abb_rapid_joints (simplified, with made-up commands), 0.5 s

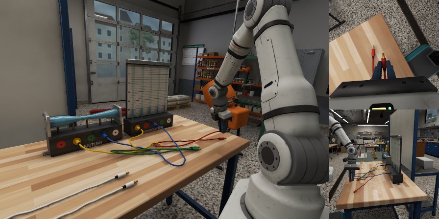R joints 48 24 117 -32 35 102, 335 -409 932, -14 -30 -94, -83 56 -6, 12. Torso joints 490. Camera 93 450 1237, 57 -78 -25, -80 -60 6
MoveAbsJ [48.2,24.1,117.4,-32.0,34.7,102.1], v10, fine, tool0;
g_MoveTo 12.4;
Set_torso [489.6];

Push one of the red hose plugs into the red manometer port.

MoveAbsJ [39.0,18.4,118.5,-22.8,28.8,70.3], v300, fine, tool0;
g_MoveTo 0.0;
